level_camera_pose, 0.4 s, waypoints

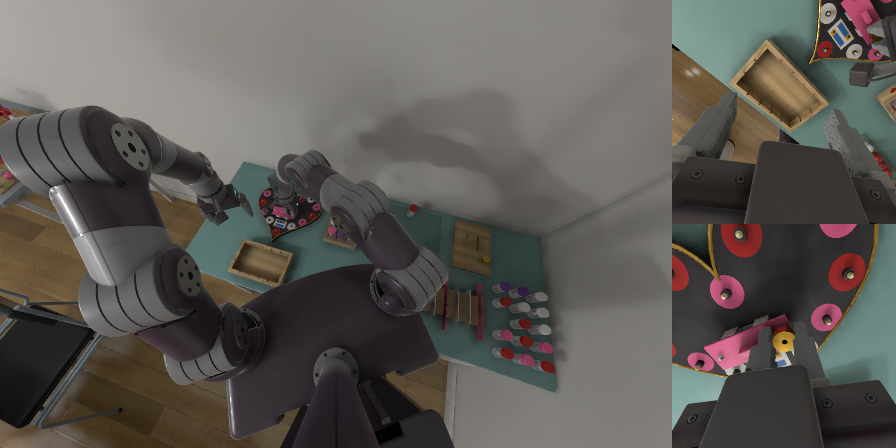R -187 827 471, 0 100 0, 87 0 -49, 22. L -324 621 342, 0 100 0, 95 0 30, 94. Base. Head -17 63. Camera 880, 0 89 45, 100 0 0
R453707368500600500587500451022 L419655336500600500595500530094 B500500500 E500500

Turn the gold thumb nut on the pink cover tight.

R453707368500600500587500452037
